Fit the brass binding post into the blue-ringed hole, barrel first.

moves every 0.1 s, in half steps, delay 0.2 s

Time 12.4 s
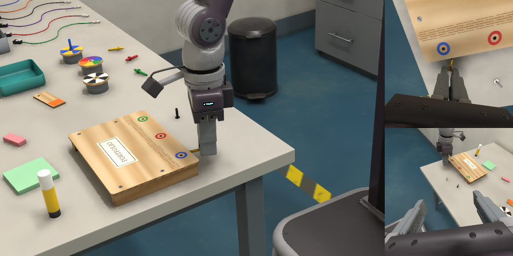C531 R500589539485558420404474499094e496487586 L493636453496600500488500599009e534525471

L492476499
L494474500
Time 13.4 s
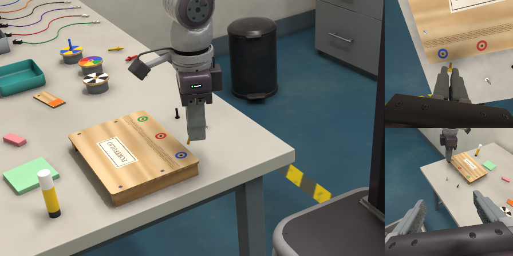C531 R500589539485558420404474499094e496487586 L490628453496600500488500599009e534518472

L496498493
L493500485497498500500
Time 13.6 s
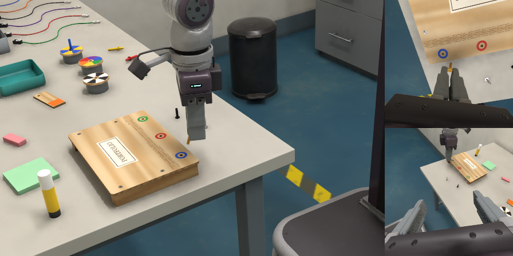C531 R500589539485558420404474499094e496487586 L490628453496600500488500599009e534518472

L490502482
L489500481496500501500
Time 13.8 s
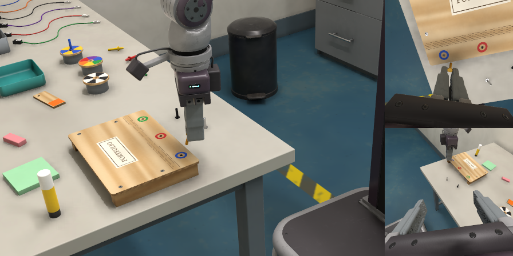C531 R500589539485558420404474499094e496487586 L489628452496600500488500599009e534518471

L491500484496500501500
L492502488
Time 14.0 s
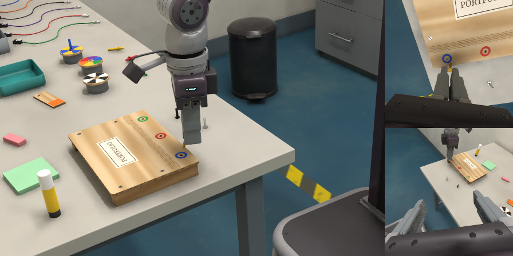C531 R500589539485558420404474499094e496487586 L488628450497600498488501599009e534520471

L498502494
L502500499
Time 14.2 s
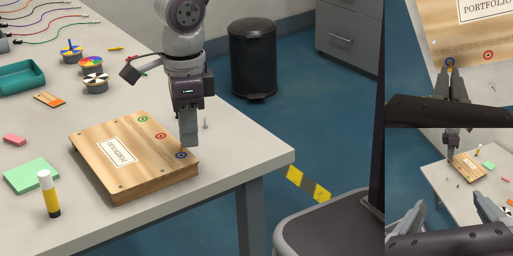C531 R500589539485558420404474499094e496487586 L486629448496600497487503599009e534522470

hold
hold
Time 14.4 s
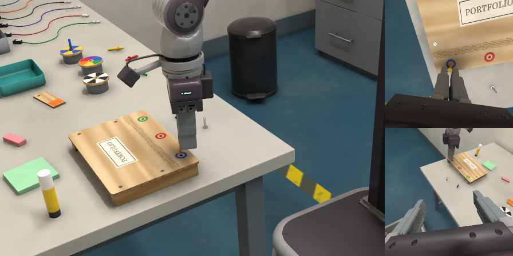C531 R500589539485558420404474499094e496487586 L486629447496600497487503599009e534522470

hold
L504502502
L504504502
L504504502
